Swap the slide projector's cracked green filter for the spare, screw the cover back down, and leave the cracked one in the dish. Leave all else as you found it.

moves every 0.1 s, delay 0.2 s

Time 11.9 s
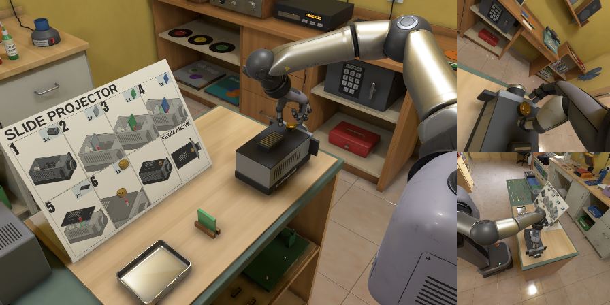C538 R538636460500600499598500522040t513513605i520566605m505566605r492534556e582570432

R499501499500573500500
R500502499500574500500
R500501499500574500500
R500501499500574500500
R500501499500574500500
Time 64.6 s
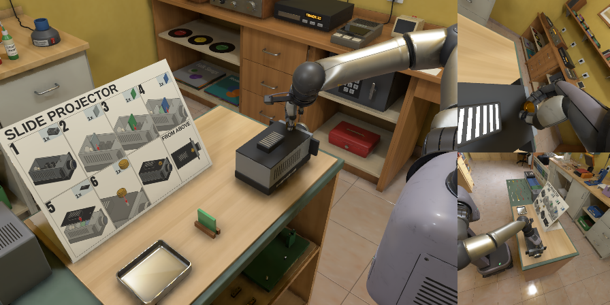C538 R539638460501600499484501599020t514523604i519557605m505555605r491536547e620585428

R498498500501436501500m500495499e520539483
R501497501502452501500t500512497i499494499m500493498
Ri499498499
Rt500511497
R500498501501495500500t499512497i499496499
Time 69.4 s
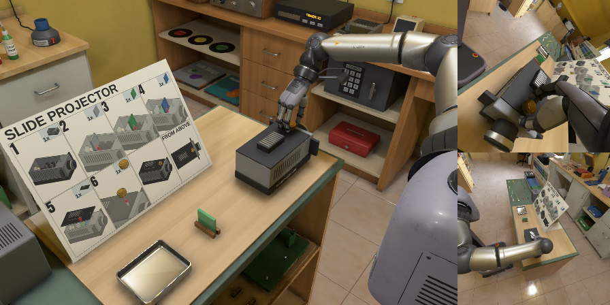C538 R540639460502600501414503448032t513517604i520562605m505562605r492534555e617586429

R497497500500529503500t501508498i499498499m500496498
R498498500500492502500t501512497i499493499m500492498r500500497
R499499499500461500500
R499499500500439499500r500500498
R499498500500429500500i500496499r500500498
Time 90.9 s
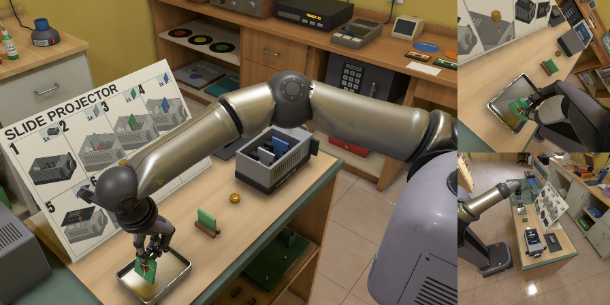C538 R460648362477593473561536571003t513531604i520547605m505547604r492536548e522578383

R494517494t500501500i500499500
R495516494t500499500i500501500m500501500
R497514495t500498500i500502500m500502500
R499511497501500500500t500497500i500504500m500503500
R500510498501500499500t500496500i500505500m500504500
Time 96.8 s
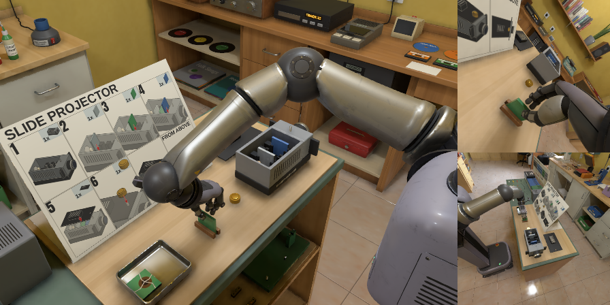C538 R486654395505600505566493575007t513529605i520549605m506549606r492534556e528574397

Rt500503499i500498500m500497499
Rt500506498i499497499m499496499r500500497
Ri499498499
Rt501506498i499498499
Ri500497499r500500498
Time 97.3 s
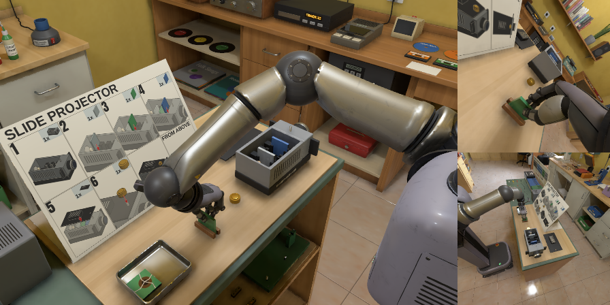C538 R486655395505600505566493575003t513532604i520547605m505547605r492534553e528574397

R500498499r500500498
R500492500r500500498
R500483500
R501471500r500501498
R502459501
R506449505501500500500
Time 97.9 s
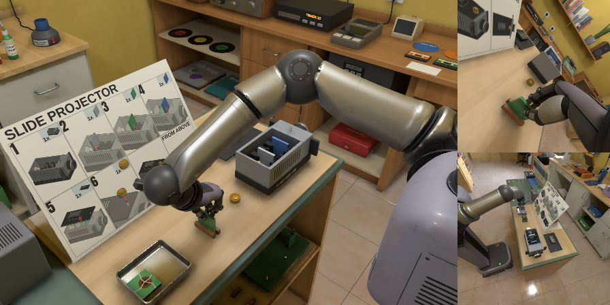C538 R486652395505600505566493575002t513532604i520547605m505547605r492534550e529572397

R512442512501500501500
R522446524502500501500
R531454535502500502500
R538469545502500502500
R543481550503499502500
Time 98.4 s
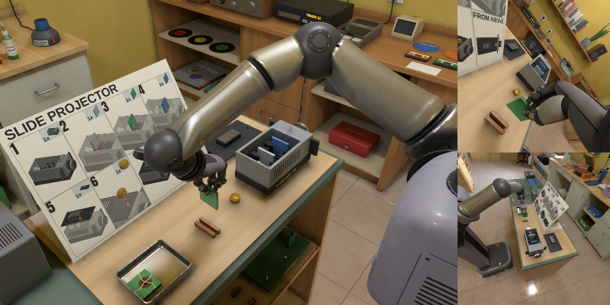C538 R490633400504600506566493575002t513532604i520547605m505547605r492535549e539559402

R545491553503499502500
R546496554503500502500
R547498554503500502500
R547499554503500502500
R547500554503500502500
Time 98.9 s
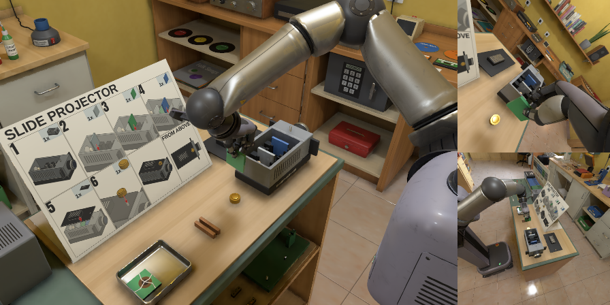C538 R506627420500600510566493575002t513532604i520547605m505547605r492535549e558553415

R545501553503499502500
R540508545503499502500t500506498i499497499
R532516536
R521524522502500501500
R510526512
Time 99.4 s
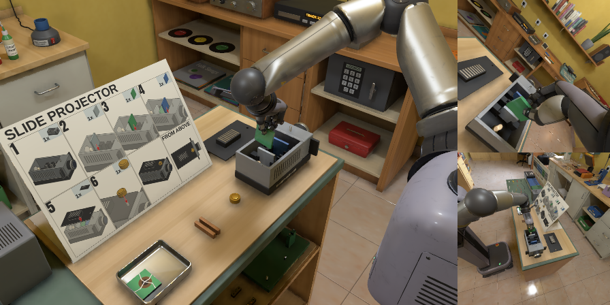C538 R523628441497599513565492575002t513532604i520547605m505547605r492535549e577554423

R504521504
hold
hold
hold
hold
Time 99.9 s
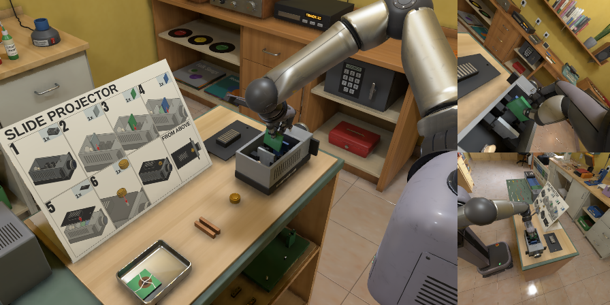C538 R527636445496599514565492575002t513532604i520547605m505547605r492535549e577557425

hold
R500502499499499501500
R501504499498497501500
R502507499
R502508499499498501500
R502507497t500505499m500496498
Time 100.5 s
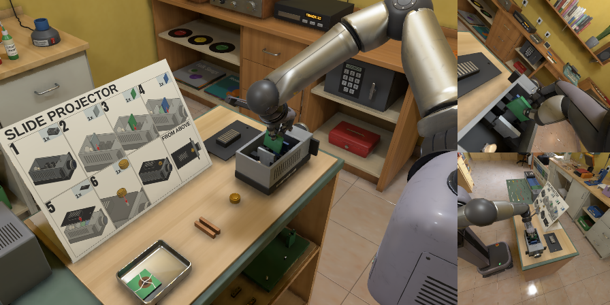C538 R527638445495599513564493576002t513532604i520547605m505547605r492535549e578557426

R502505497
R501504497499500499500
R500503499497500497500
R498503500496500496500
R497503501496500496500
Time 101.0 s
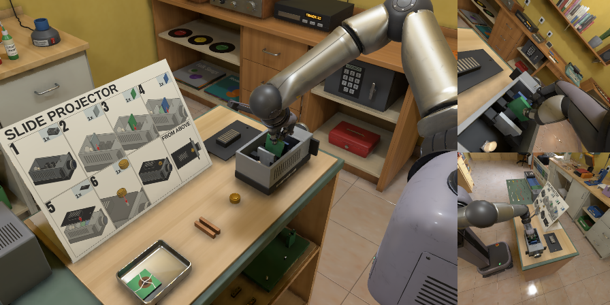C538 R528640445496599511563494577002t513532604i520547605m505546605r492535549e578558426

hold
R499501500499500498500
hold
hold
hold
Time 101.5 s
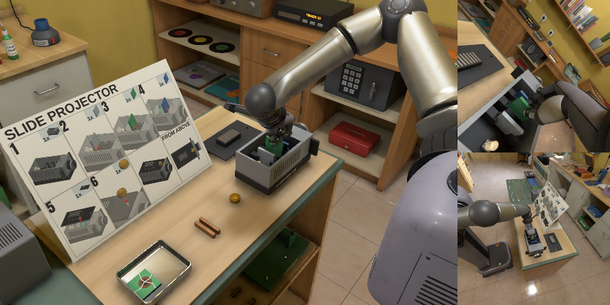C538 R527641445499600508563494577002t513532604i520547605m505546605r492535549e576559426

R498502500500500497500
R497505500501500494500
R496508500501500493500
R496509499501500493500t500505498i499498499m500498499
R498510499t500502500i500499500m500499500
R499510499t500499500i500501500m500501500
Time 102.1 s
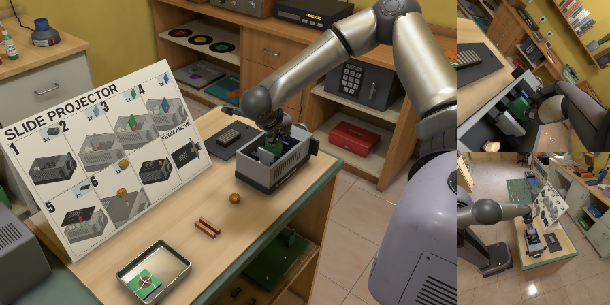C538 R527643445505600509563490577002t513532604i520547605m505546605r492535549e571560425

R500508499t500498500i500502500m500502500
Rt500497500i500503500m500503500
Rm500502500
Rm500502500r500499502
Rt500499500r500499504
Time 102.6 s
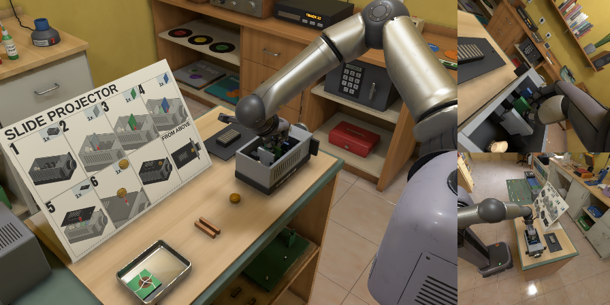C538 R526646445508599509563488577008t512529604i520550605m505549605r492535549e569561426

Rm500501500r500499505
Rr500500504
Rr500500503
R500497499i500501500
R500490499
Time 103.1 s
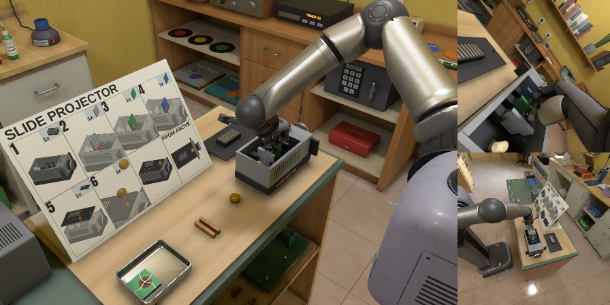C538 R526646445508599509563488577010t512528604i520551605m505551605r492534554e569561426

R500480500t500496500i500504500m500504500
R498469502500496500500t500487500i500512500m500513500
R495463505500492500500t500481500i500518500m500519500
R491468509499485500500
R488477513499480500500i500508500
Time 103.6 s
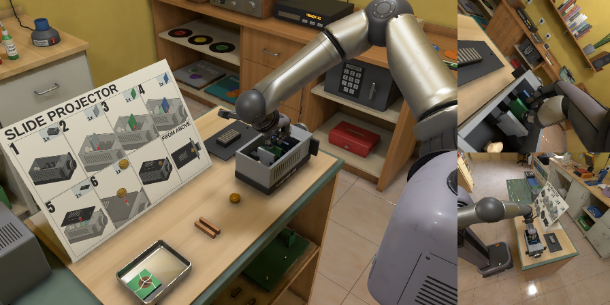C538 R526640446508599509561488578026t512520605i520559605m505559605r492534555e572558425

R486488516498477500500
R485494518498475500500
R485498518498474500500
R485499518498474500500
R485500518498474500500
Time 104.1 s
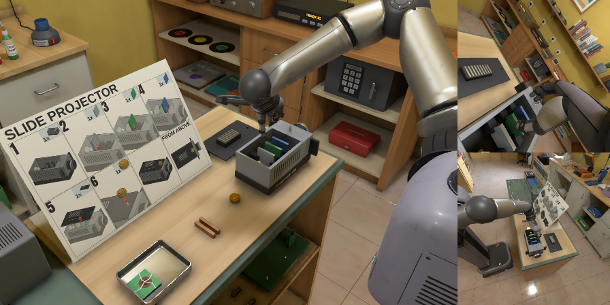C538 R521634451505600508538490592050t512508604i520570605m505571605r492534555e577556425

R484500518498474500500
R484500518499474500500
R484501518499474500500
R485500518499474500500e514511507
R485501518498474500500
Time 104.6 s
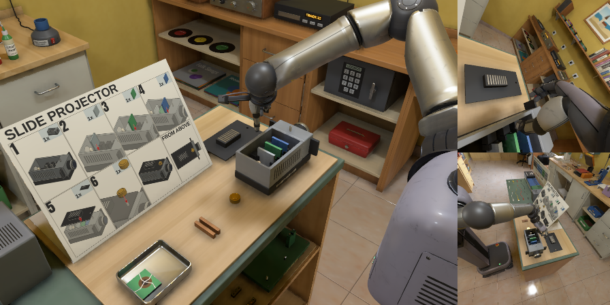C538 R515634459503600507504493600050t512508604i520570605m505571605r492534555e581558427

R485500518498474500500
R485501518498474500500
R485501518498474500500
R484501518498474501500
R484502518498474501500
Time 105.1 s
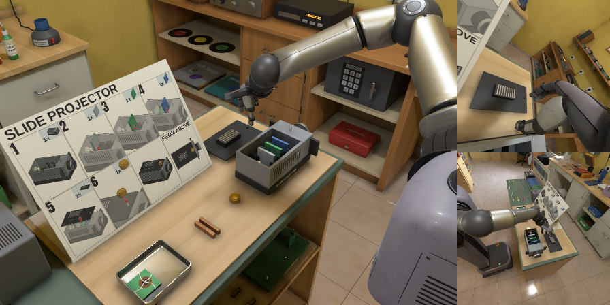C538 R509635466502600504470496595050t512508604i520570605m505571605r492534555e585563429

R484505518498474501500
R485510518498473500500
R485517518498474500500
R486530516498477500500
R489543514499481501500
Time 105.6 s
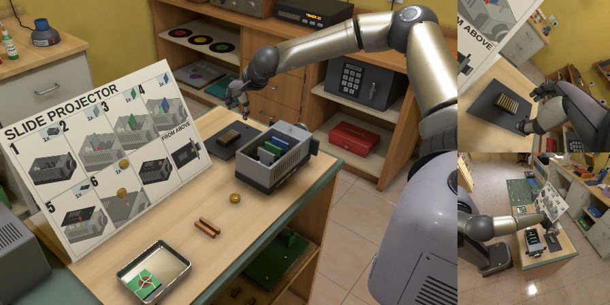C538 R503637473501600501439499579050t512508604i520570605m505571605r492534555e584568431

R492547509500487501500
R496543504
R499529501
R500516499
hold
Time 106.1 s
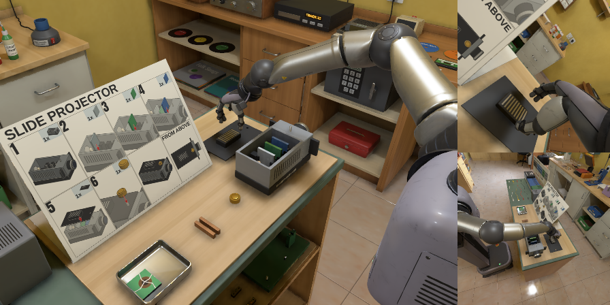C538 R499652477500600500424500565050t512508604i520570605m505571605r492534555e579577433

R500502499500500500500
hold
R500499499
hold
R500499498t500503500i500497500m500497500
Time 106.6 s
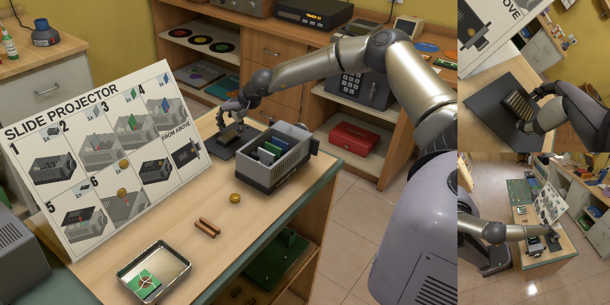C538 R500655478500600500424500565050t512508604i520570605m505571605r492534555e578578433

R499504498t501507500
R499510498t500503500i500497500m500497500
R499515499500501500500t500510500i500490500m500490500
R499516499t500504500i500498500m500498500
R500512499t501513498i500494499m500494499r500500498
Rt502521495i499491498m500492497
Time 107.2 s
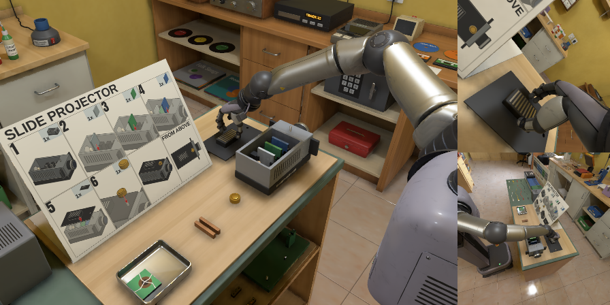C538 R499658477500600500424500565035t512515605i520563606m505564605r492534555e576580433

Rt502524493i499488497m500489496r500500497
Rt502525492i499487497m500488496
Rr500500498
Rr500500498
Rr500500498
hold
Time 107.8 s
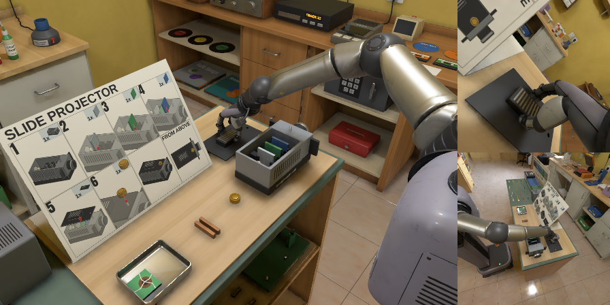C538 R499660477500600500424500565032t513518604i520563605m505563605r492534551e576580433

R500500499m499488497r500500498
R500494499
R500484499
R500468499r500501498
R500451499
R500439498
R502434496
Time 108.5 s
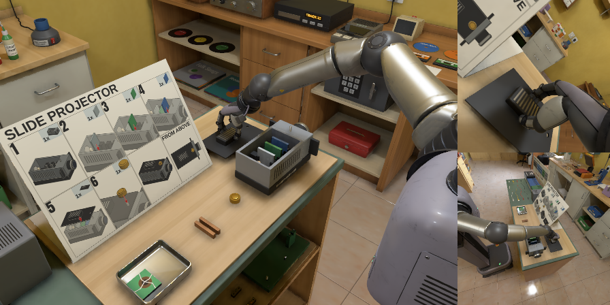C538 R499655478500600500424500565032t513518604i520563605m505563605r492535548e578577433

R510438487
R519447475
R530464462
R537480453
R542491447
